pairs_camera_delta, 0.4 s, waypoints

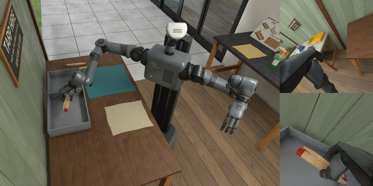R -519 46 1365, -8 72 69, -100 -3 -8, 31, tips 17 20 124, 25 67 124, 6 68 125, -14 68 121. L 469 156 1037, -7 72 69, 49 -58 65, 96, tips 17 13 122, 29 -106 123, 6 -107 125, -18 -107 121. Base. Camera 1129, 7 -72 -69

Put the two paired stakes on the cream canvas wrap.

R: position x=+0 y=+0 z=+0 grip=-15 thumb thumb_x=+1 thumb_y=+17 thumb_z=-3 index index_x=-1 index_y=-8 index_z=-2 middle middle_x=+0 middle_y=-4 middle_z=-1 ring ring_x=+0 ring_y=-2 ring_z=-1 | L: position x=+0 y=+0 z=+0 | base forward=+0 left=+0 turn_left=-2.0
